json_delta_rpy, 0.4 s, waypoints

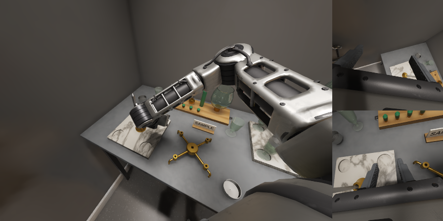R 475 -135 115, 53 -45 -72, -65 -76 0, 44. L 472 234 546, 67 21 -71, 29 -96 0, 110. Base. Head -20 43. Camera 118 -28 510, 69 -25 -68, -35 -94 0

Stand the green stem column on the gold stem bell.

{"right": {"position": {"x": 54.7, "y": -139.3, "z": 24.1}, "rotation": {"roll": -0.3, "pitch": -0.7, "yaw": -24.9}}, "left": {"position": {"x": 0.0, "y": -0.3, "z": 0.2}}}
